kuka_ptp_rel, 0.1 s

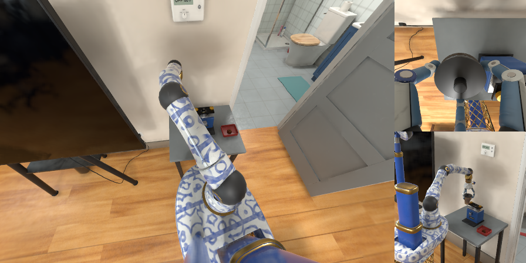R joints -21 58 -41 63 36 71 115, 658 16 847, 0 1 -100, -67 -74 -1, 85, tips 0 -50 146, 43 25 146, -45 26 146. Torso joints 464. Base. Camera 7 127 1476, 53 -19 -83, -34 -94 0

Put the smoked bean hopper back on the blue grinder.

PTP_REL {A1 0.24, A2 -2.29, A3 -0.58, A4 0.58, A5 -0.99, A6 1.61, A7 -0.62}
GRIP(70.6)
